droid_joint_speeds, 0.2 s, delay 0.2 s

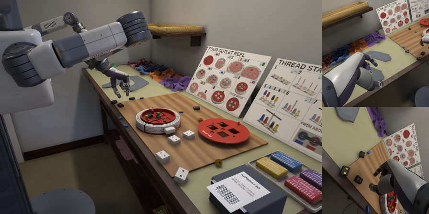R joints 108 12 -110 123 64 -95 98, 436 -35 875, 4 -38 -93, 99 11 -1, 14, tips 15 26 124, 15 68 125, 6 43 74, -10 40 66, -21 39 60. L joints 70 96 -49 116 114 -68 16, 422 360 1029, -10 -36 -93, -97 23 2, 27, tips 15 -14 124, 21 -77 125, 6 -34 76, -9 -32 67, -20 -34 61. Torso joints 587. Base. Camera 69 -959 1225, 49 78 -39, 85 -53 0

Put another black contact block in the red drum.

[0.00, 0.00, 0.00, 0.00, 0.00, -0.01, 0.00, 0.85, 0.000, 0.000, 0.000, 0.000, 0.000, 0.000, 0.000, 0.000, 0.000, 0.000, 0.000, 0.000, 0.000, 0.000, 0.000, 0.00, 0.00, 0.00, 0.00, 0.00, 0.00, -0.01, 0.72, 0.000, 0.000, 0.000, 0.000, 0.000, 0.000, 0.000, 0.000, 0.000, 0.000, 0.000, 0.000, 0.000, 0.000, 0.000, 0.000, 0.000, 0.000, 0.00]
